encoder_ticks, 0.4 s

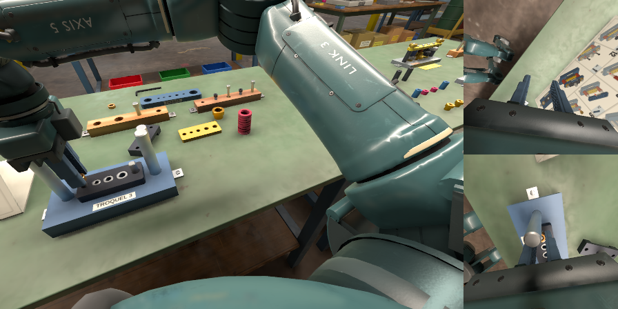R joints 115 1 -102 79 -63 85 -8, 432 65 75, 0 -1 -100, 99 -14 0, 18. L joints 136 66 -106 99 113 -113 -34, 389 360 189, -1 0 -100, 94 35 0, 40. Torso joints 250. Base. Head -32 43. Camera 100 -44 333, 62 -39 -68, -53 -85 0
3359,2063,887,2951,1331,3014,1955,18,3592,2795,841,3174,3334,766,1656,40,250,0,0,2048,1684,2537

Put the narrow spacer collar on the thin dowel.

3349,2064,880,2959,1322,3001,1960,9,3592,2795,841,3174,3334,766,1656,40,250,0,0,2048,1684,2537
